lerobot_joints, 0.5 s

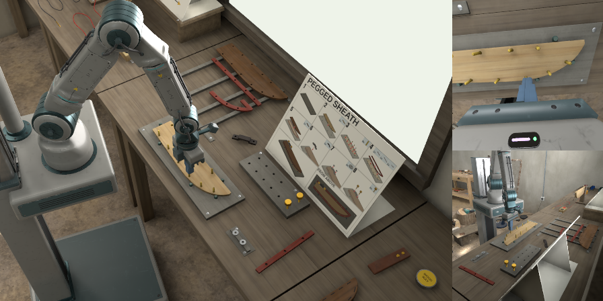R joints 23 31 4 133 -7 16 -27, 397 -122 860, -1 0 -100, 23 -97 0, 0. Torso joints 553. Base. Camera 128 -1191 2190, 23 62 -75, 94 -35 -1
{"j1.pos": 23.4, "j2.pos": 31.0, "j3.pos": 3.9, "j4.pos": 133.2, "j5.pos": -7.1, "j6.pos": 16.3, "j7.pos": -26.5, "grip.pos": 0, "t1.pos": 552.9, "forward.pos": 0.0, "left.pos": 0.0, "turn_left.pos": 0.0}

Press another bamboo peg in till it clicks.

{"j1.pos": 22.6, "j2.pos": 33.5, "j3.pos": 3.4, "j4.pos": 133.2, "j5.pos": -7.2, "j6.pos": 14.0, "j7.pos": -26.0, "grip.pos": 0, "t1.pos": 552.8, "forward.pos": 0.0, "left.pos": 0.0, "turn_left.pos": 0.0}
